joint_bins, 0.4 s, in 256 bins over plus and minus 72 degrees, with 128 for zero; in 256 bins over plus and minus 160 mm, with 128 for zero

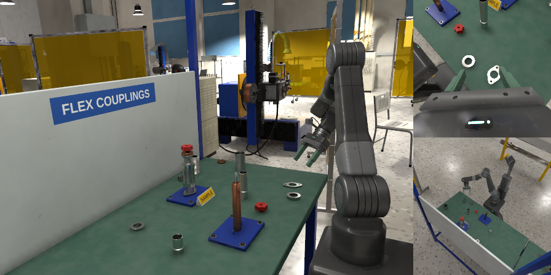R joints 66 37 82 37 84 53, 307 -361 129, 43 50 -75, 76 -65 -1, 78. Torso joints 392. Base. Camera 11 912 580, 50 -83 -26, -86 -50 -5

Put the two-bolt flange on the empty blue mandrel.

135 138 139 159 101 131 181 128 128 128 128
